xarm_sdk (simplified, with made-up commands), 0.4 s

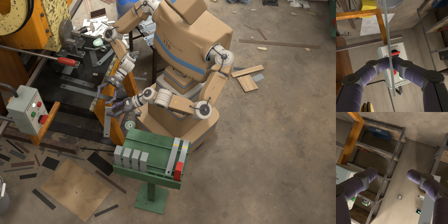R 534 -118 106, 90 12 -42, -28 90 -33, 42, tips 0 -30 146, 0 29 146. L 617 64 254, 72 -52 -46, 66 71 23, 0, tips 0 5 145, 0 -7 145. Base. Camera 1111 885 1655, -42 -37 -83, -71 70 5
right.set_servo_cartesian([534.2, -117.8, 106.3, -141.6, 57.7, -129.1])
right.set_gripper_position(284)
right.move_thumb(0.0, -29.5, 145.7)
right.move_index(0.0, 29.2, 146.1)
left.set_servo_cartesian([617.5, 64.1, 254.3, 153.8, 58.8, 114.1])
left.set_gripper_position(0)
left.move_thumb(0.0, 5.5, 144.6)
left.move_index(0.0, -7.1, 145.0)
base.move(0.0, 0.0, 0.0)

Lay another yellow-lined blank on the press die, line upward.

right.set_servo_cartesian([534.0, -117.8, 106.1, -141.6, 57.7, -129.1])
right.move_thumb(0.0, -29.4, 145.7)
right.move_index(0.0, 29.6, 146.1)
left.set_servo_cartesian([615.7, 17.3, 249.8, 183.8, 61.0, 151.2])
left.move_thumb(0.0, -19.5, 127.9)
left.move_index(0.0, 30.3, 117.7)
